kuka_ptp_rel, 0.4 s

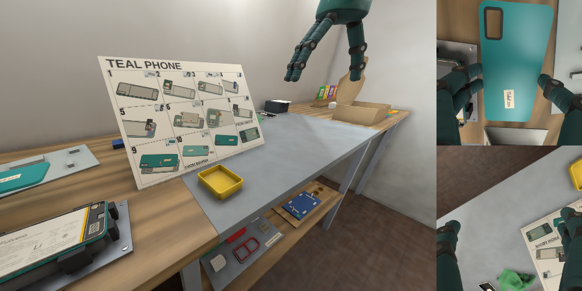R joints 98 71 -68 91 -79 98 132, 510 -282 231, 0 0 -100, 0 100 0, 126, tips 0 -75 146, 12 74 147, -12 74 147. L joints 67 85 -59 116 89 -81 -102, 410 332 81, 1 1 -100, 86 51 1, 70, tips 0 46 145, 12 -40 147, -12 -41 146. Torso joints 464. Base. Camera 198 -12 225, 90 -12 -43, -13 -99 0

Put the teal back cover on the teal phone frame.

L: PTP_REL {A1 3.23, A2 -10.11, A3 -0.90, A4 9.90, A5 -4.35, A6 -5.21, A7 15.35}
L: GRIP(54.6)
